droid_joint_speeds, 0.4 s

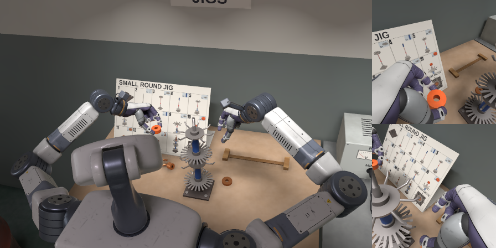R joints 84 44 -66 101 88 -66 39, 567 -80 257, -17 38 -91, 91 42 1, 31, tips 15 15 124, 15 78 125, 7 44 74, -10 40 65, -21 39 58. L joints 62 53 -44 101 92 -66 35, 572 170 234, -17 -59 -79, -96 28 0, 18, tips 16 -23 124, 15 -68 125, 6 -45 63, -10 -43 56, -22 -42 51. Torso joints 635. Base. Camera -361 -301 1075, 73 27 -63, 29 -95 -8

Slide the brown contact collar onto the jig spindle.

[-0.43, 0.05, -0.18, -0.08, -0.17, 0.40, -0.45, 0.69, 0.000, 0.000, 0.000, 0.000, 0.000, 0.000, 0.000, -0.003, 0.002, 0.000, 0.001, 0.003, 0.000, 0.000, 0.000, 0.53, -0.34, -0.04, 0.08, -0.12, -0.34, 0.60, 0.97, 0.000, 0.000, 0.000, 0.000, 0.000, 0.000, 0.000, 0.000, 0.000, 0.000, 0.000, 0.000, 0.000, 0.000, 0.000, -0.011, 0.000, 0.000, 0.000]
